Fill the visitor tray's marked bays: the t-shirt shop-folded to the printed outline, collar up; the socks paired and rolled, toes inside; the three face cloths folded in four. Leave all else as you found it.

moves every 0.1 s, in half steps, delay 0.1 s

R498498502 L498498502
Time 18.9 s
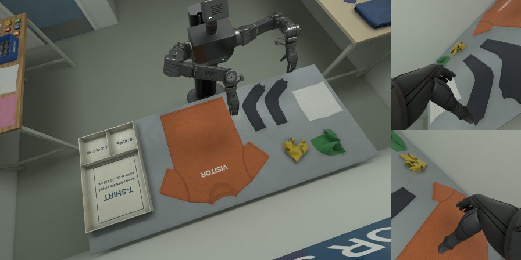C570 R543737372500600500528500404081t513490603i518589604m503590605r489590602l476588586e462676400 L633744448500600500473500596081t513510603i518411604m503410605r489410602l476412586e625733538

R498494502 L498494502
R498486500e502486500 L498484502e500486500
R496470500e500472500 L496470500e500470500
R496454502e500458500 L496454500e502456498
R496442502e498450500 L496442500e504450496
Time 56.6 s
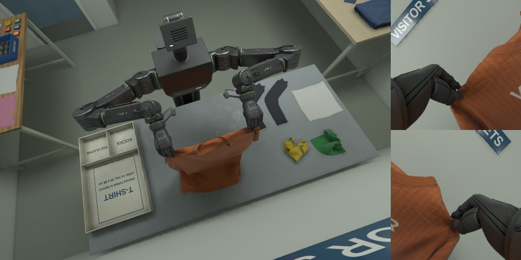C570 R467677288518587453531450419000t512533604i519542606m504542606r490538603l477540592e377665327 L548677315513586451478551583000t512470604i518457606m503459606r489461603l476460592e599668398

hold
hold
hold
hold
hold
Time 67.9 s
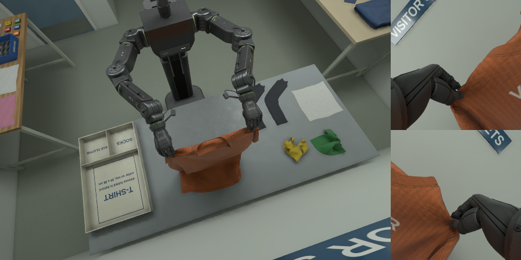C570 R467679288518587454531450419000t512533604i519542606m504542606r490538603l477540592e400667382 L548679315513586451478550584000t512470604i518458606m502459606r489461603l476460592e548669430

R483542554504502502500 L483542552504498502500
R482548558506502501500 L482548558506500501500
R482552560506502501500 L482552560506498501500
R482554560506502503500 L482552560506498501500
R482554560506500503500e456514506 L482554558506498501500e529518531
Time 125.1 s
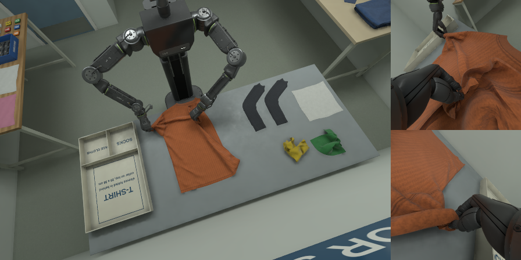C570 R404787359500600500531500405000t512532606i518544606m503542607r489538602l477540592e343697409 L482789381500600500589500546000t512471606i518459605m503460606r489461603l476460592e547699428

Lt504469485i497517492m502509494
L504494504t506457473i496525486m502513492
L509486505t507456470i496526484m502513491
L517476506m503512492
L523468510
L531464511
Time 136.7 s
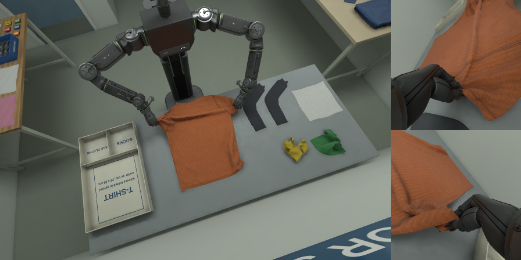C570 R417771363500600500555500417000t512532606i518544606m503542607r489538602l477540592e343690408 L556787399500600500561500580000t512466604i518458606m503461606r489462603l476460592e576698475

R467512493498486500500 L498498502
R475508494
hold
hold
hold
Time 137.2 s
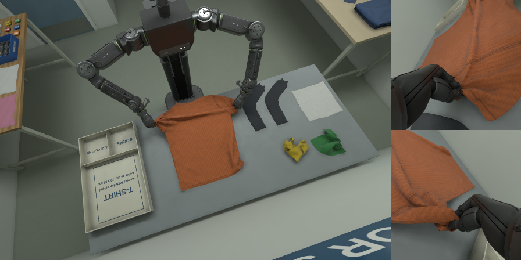C570 R412773362500600499562500421000t512532606i518544606m503542607r489538602l477540592e341690410 L556787399500600500561500580000t512466604i518458606m503461606r489462603l476460592e576698475

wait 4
Rt507543472i497476487m502485491r500502501l499501500
Rt503523489i499493496m500501497r499510502l498509502
Rt501489500i500519501m500520501r499530502l498523502
Rt500471499i500533499m500531499r499535500l501530500
Rt500464499i499530498m501528498r501523499l502524498
Rt500475499i499518498m501515498r502510498l501515498
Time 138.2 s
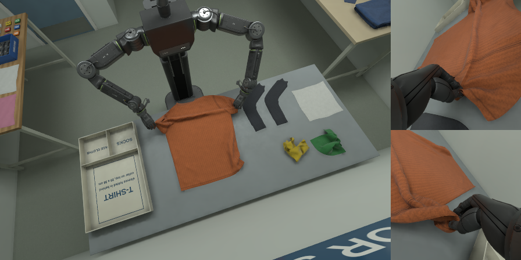C570 R412773362500600499561500421020t513526605i518559607m503559608r488562604l474560594e341690410 L556787399500600500561500580000t512466604i518458606m503461606r489462603l476460592e576698475

Rt500491499i499504499m501507499r501506499l501508498
Rl501504499
Rl501503499
hold
hold
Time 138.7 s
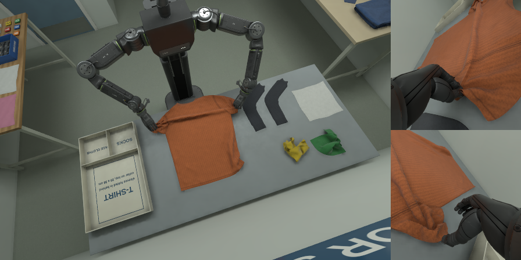C570 R412773362500600499561500421061t513503604i517576605m504576605r489576602l477577591e341690410 L556787399500600500561500580000t512466604i518458606m503461606r489462603l476460592e576698475

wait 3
R498498502500498500500
R494494501500494500500
R485488495500488500500
R477482492500482500500
R471476489502478500500e486490519
R469472487500474500500e484498524
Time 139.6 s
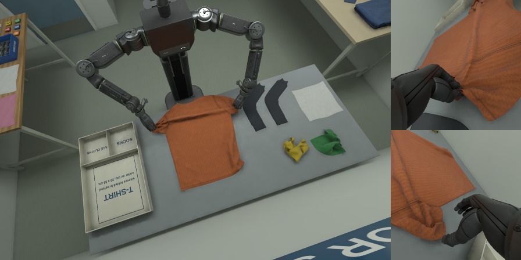C570 R410772361500600500566500425061t513503604i517576605m504576605r489576602l477577591e340689412 L556787399500600500561500580000t512466604i518458606m503461606r489462603l476460592e576698475

R469472487500474500500
R471476489500476500500
R479480490500482500500
R485488495500488500500
hold
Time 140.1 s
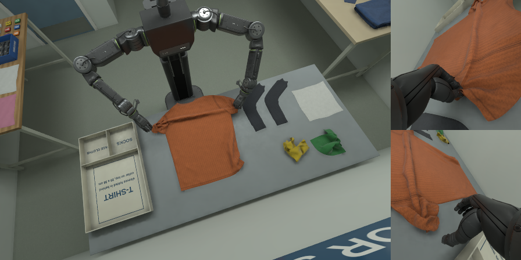C570 R403767358500600500578500438061t513503604i517576605m504576605r489576602l477577591e336687416 L556787399500600500561500580000t512466604i518458606m503461606r489462603l476460592e576698475

hold
R500498502
hold
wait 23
R504504500500504500500t500503500i500497500m500498500r500498500l500498501
R508510497502508502500t500509500i500492500m500492500r500493500l500492501
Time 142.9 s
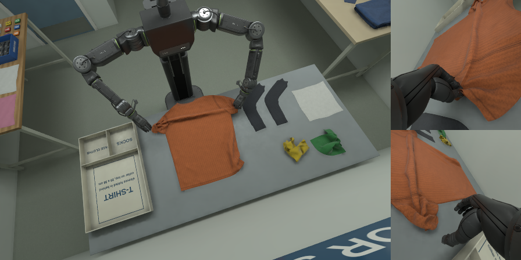C570 R403766357500600500580500440061t513503604i517576605m504576605r489576602l477577591e336687416 L556787399500600500561500580000t512466604i518458606m503461606r489462603l476460592e576698475

R514520495502512504500t500512500i500488500m500488500r500489500l500489501
R517526492504516504500t500511499i500494500m500497499r500494500l500495500
R521532492504520504500t500501500i500499500m500499500r500499500l500501499
R521534492507522505500t500502500i500498500m500497500r500497500l500498500
R519536492507522505500t501513498i500491499m500493499l500497500
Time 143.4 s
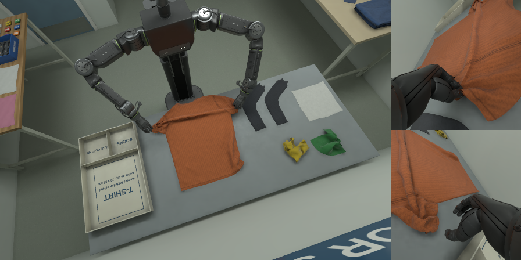C570 R405771356498600503574504433040t513515604i517566605m504568605r489568602l477569592e340688411 L556787399500600500561500580000t512466604i518458606m503461606r489462603l476460592e576698475

R517538492507524507500t500501500i500498500m500498500r500498500l500498500
R516540494507524505500t500506500i500497500m500498500r500498500l500499500
R512540495505524506500t499494501i500503500m500500501
R510540497505522506500
R506540499505518506500
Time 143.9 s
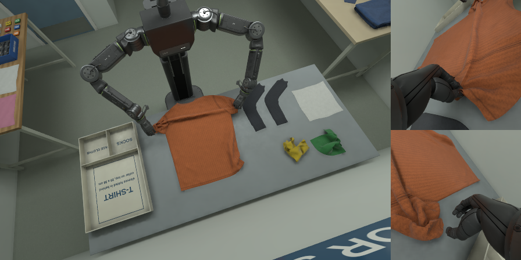C570 R409779354494599509560511421031t513519604i517562605m504564605r489564602l477566592e346692404 L556787399500600500561500580000t512466604i518458606m503461606r489462603l476460592e576698475

R504540502505514506500t500498500
R502542504504510504500
R502540502504508502500
R502536502502506502500
R500530502502504502500
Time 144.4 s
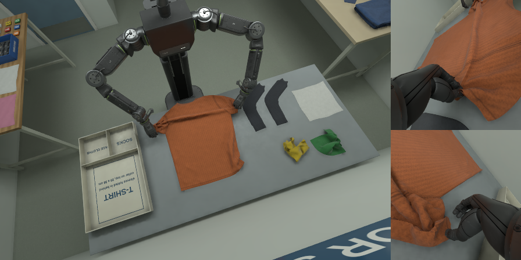C570 R410789354492599514551516416036t512515604i517564605m504563606r489564603l477566592e351697401 L556787399500600500561500580000t512466604i518458606m503461606r489462603l476460592e576698475

R500524502
hold
hold
hold
hold
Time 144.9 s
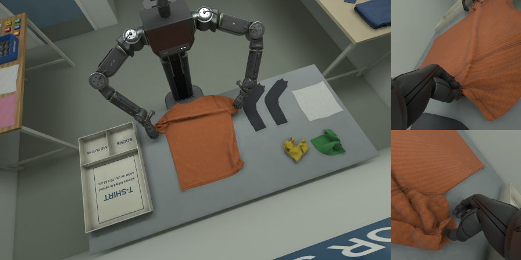C570 R410793354492599515549517415036t512515604i517564605m504563606r489564603l477566592e353699399 L556787399500600500561500580000t512466604i518458606m503461606r489462603l476460592e576698475

Rt500505500i500496500m500494499r500494500l500496500
hold
Rr500494500l500496500
Rt500504500i500496500m500495500r500494500l500495500
Rt500504500r500494500
Rt500504500i500497500m500496500r500494500l500495500
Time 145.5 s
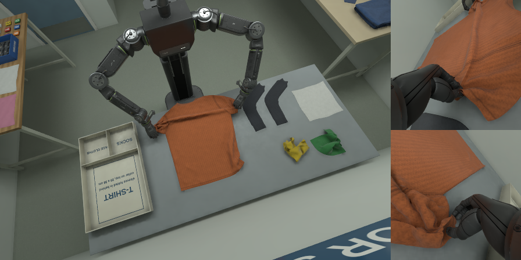C570 R410793354492599515550517415026t512520604i517559605m504557605r489557603l476561592e353699399 L556787399500600500561500580000t512466604i518458606m503461606r489462603l476460592e576698475

Rt500504500i500497500m500495500r500494500l500495500
Rt500504500i500497500r500494500l501494500
Rt500504500i500497500m500496500r500494500l501494500
Rt500505500i500497500m500495500r500494499l500494500
Rt500505500i500497500r500494499l500494500
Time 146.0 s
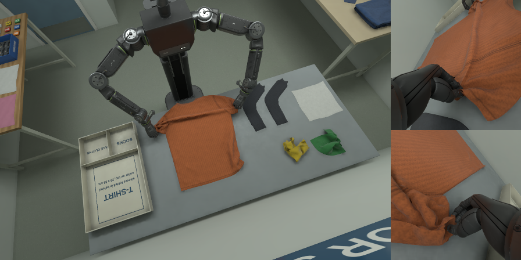C570 R410793354492599515550517415014t513525605i517554605m504550605r489547603l477552592e353699399 L556787399500600500561500580000t512466604i518458606m503461606r489462603l476460592e576698475

Rt500505500i500497500m500495500r500494500l500494500
Rt500505500i500496500m500495500r500495500l500494500
Rt500506500m500495500r500496500l500494500
Rt500506500i500496501m500495500l500494500
Rt500507499i500496500m500494499
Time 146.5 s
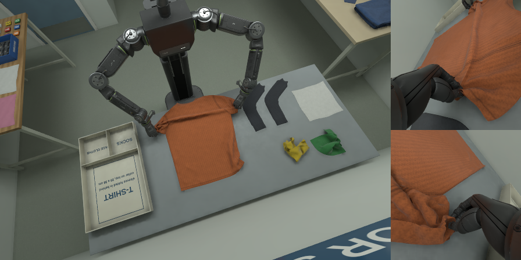C570 R410793354492599515550517415003t512531605i517550605m504544606r489539602l476543592e353699399 L556787399500600500561500580000t512466604i518458606m503461606r489462603l476460592e576698475

Rt500508499i500495500m500494499
Rt500508499i500493499
Rt500504499
Ri500492498m500497498
Ri500492498
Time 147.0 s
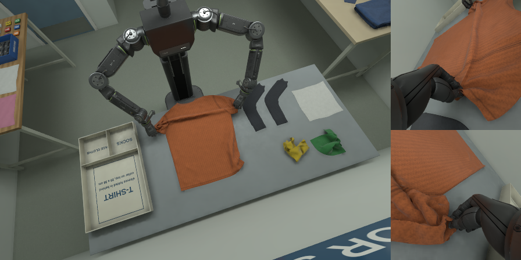C570 R410793354492599515550517415000t512531606i517546606m503542607r489538602l476539592e353699399 L556787399500600500561500580000t512466604i518458606m503461606r489462603l476460592e576698475

hold
Rt501508498i500497499m500496498
Rt502525491i499490496m501492496
Rt505540479i498482491m502487493
Rt508549468i497476486m502484491
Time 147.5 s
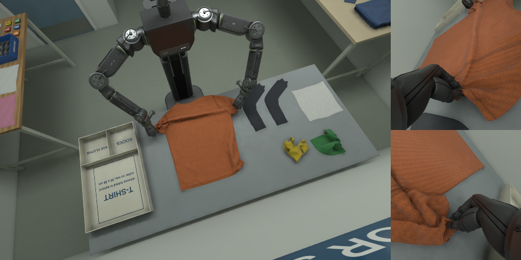C570 R410793354492599515550517415000t512531606i518543606m503542607r489538602l476539592e353699399 L556787399500600500561500580000t512466604i518458606m503461606r489462603l476460592e576698475

hold
Ri497474485
Rm502484490
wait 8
R496492502498504500500
R492486501498508500500
R488478501496514498500
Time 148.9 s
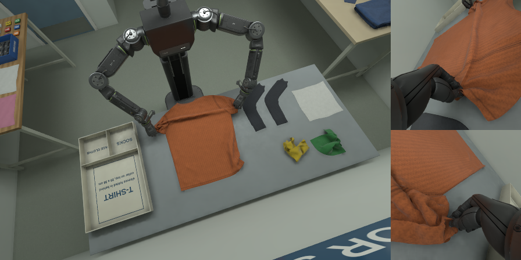C570 R410793354492599515549517415000t513535605i518545606m503542607r489538602l476539592e352699400 L556787399500600500561500580000t512466604i518458606m503461606r489462603l476460592e576698475

R486474501496518496500
R480476500494522497500
R476480500494526499500
R470486503494530499500
R467490507494532499500
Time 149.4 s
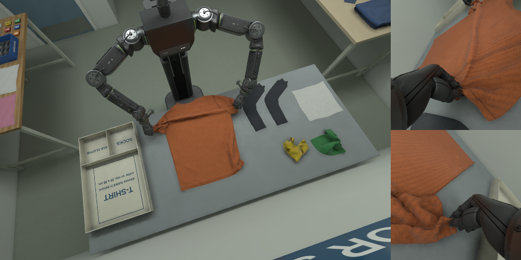C570 R407789354495599512539513409000t513535605i518545606m503542607r489538602l476539592e348698403 L556787399500600500561500580000t512466604i518458606m503461606r489462603l476460592e576698475

R465494509494534499500
R465496511494534499500
R467496513492534499500
R470498517492534499500
R474500519492534499500
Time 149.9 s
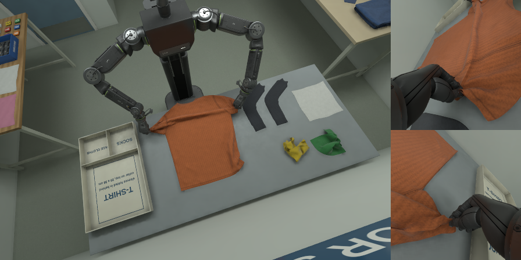C570 R400787355499600508512508401000t513535605i518545606m503542607r489538602l476539592e344699408 L556787399500600500561500580000t512466604i518458606m503461606r489462603l476460592e576698475

R476504520492534501500
R480506522492532501500
R482508522492530501500
R486508521494524501500
R490506517494518501500
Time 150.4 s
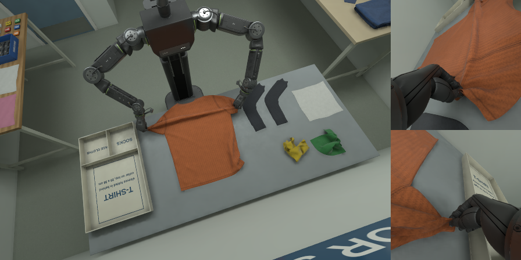C570 R395788359501600502487502401000t513536605i518545606m503542607r489538602l477539592e342700411 L556787399500600500561500580000t512466604i518458606m503461606r489462603l476460592e576698475

R493504513e504500496
R497502506498506500500
hold
hold
R500498502
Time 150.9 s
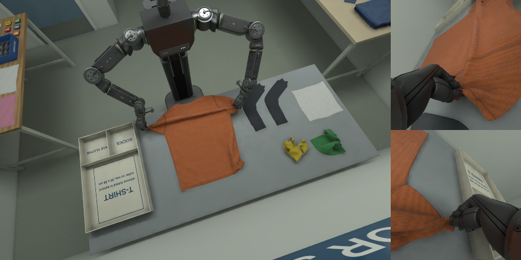C570 R393789361501600499479500402000t513536605i518545606m503542607r489538602l477539592e342701411 L556787399500600500561500580000t512466604i518458606m503461606r489462603l476460592e576698475

hold
L500500502
R498504502 L502506504
R498508502 L504512504
R498512502 L506518503
R500512502 L506518503
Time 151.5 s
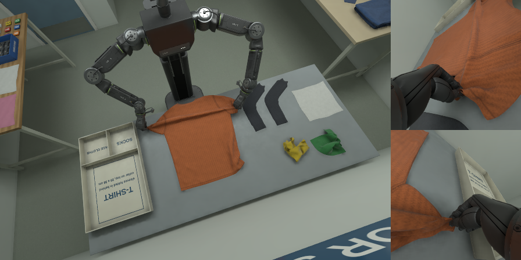C570 R393790361500600499479500402000t513536605i518545606m503542607r489538602l477539592e342701411 L556789399500600500561500580000t512466604i518458606m503461606r489462603l476460592e576699475

L504514504
R498504502
hold
hold
hold
hold
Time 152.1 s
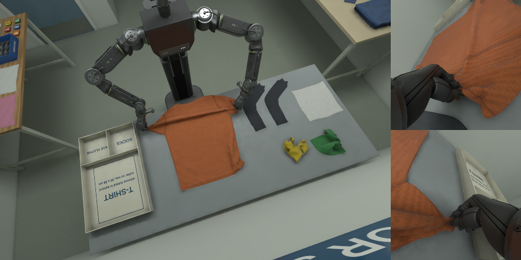C570 R393792361501600499479500402000t513536605i518545606m503542607r489538602l477539592e343702410 L557791399500600500561500580000t512466604i518458606m503461606r489462603l476460592e575701474

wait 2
Rt506540473i497476487m502487491r500502501l500502500 Lt506463476i496524487m502510493r500498500l500499500
Rt503520489i499493496m500501497r500508501l497511502 Lt503482490i499507496m501496498r500493500l498492501
Rt500490499i499515500m500519500r499524501l498525501 Lt501511500i500485500m500478502r499476501l498478501
Rt500474500i499520499m500524499r498527500l500526500 Lt500525501i499477500m500473500r500473500l501472500
Rt500468500i498521498m502522499r500518500 Lt501529501i498478499m501477499
Rt500478500i499513499m501513499r502509499 Lt500520500i499483499m501487498r501489499l503491499
Rt500492499i500505499m501504499r502505499l502505499 Lt500507499i499493499m500495499l501496499
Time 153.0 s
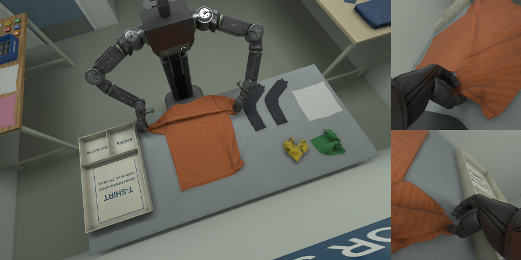C570 R393792361500600499479500402024t513524605i518560606m502561606r488562603l475564593e343702410 L557791399500600500561500580025t513478605i518442606m503439606r489438603l475437593e575701474

Rl501503499 Lt500501500i500498500m500499500
Rt500501500i501499500 Lt500499500
hold
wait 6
R500482500500498500500 L500482502498498500500
R500464500 L500466500498494500500
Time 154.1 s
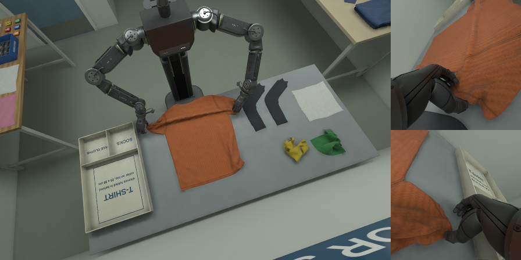C570 R393792361500600499479500402045t513510604i518568605m504568605r490569602l477570592e343702410 L557791399500600500561500580046t513490604i517432605m504432605r489432602l477430592e575701474

R500442498500496500500 L502446500500490500500
R502432498500494500500 L504436498500488500500
R503436494500492500500 L503438494500482500500
R507448489500488500500 L501448490500476500500
R513460485500484500500 L498460484500470500500
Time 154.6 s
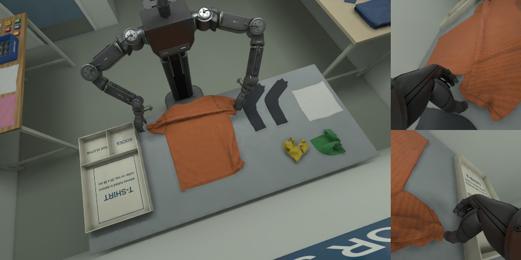C570 R394781360500600499482500402045t513510604i518568605m504568605r490569602l477570592e339697413 L558781399500600500554500584046t513490604i517432605m504432605r489432602l477430592e577694478

R518466480500482500500 L498466478500466500500
R528472475500480500500 L495472472500466500500e499482486
R535474470500480500500 L491474469500464502500e499488486
R545476465500480500500 L486476463500464502500e496498478
R552478461500480500500 L486478455500462500500e495498472
